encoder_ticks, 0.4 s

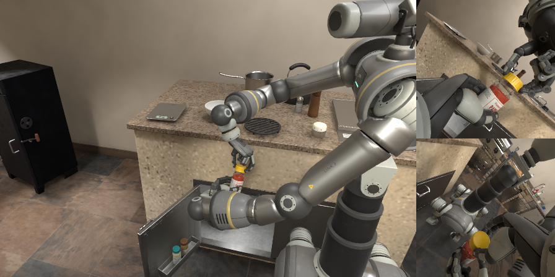R joints 63 18 -77 82 96 -96 -114, 438 9 990, 10 13 -99, -99 11 -9, 31, tips 15 17 104, 20 61 105, 6 59 105, -9 36 47, -19 36 42. L joints 35 11 -32 41 108 -92 -25, 448 22 921, -81 -57 -15, -58 81 4, 33, tips 14 -16 104, 19 -62 105, 4 -61 105, -9 -36 47, -19 -35 43. Torso joints 350. Camera 305 885 1589, 24 -84 -48, -96 -27 -1
2767,2249,1174,2982,3138,953,755,31,15,17,104,20,61,105,6,59,105,-9,36,47,-19,36,42,2443,2178,1689,2520,3273,999,1768,33,14,-16,104,19,-62,105,4,-61,105,-9,-36,47,-19,-35,43,350

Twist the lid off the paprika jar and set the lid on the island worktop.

2868,2184,1022,2967,3124,887,486,16,16,51,91,18,42,99,5,44,100,-9,36,46,-18,36,42,2445,2176,1688,2517,3274,998,1768,18,17,-50,92,18,-44,100,4,-43,98,-9,-36,47,-18,-35,43,351
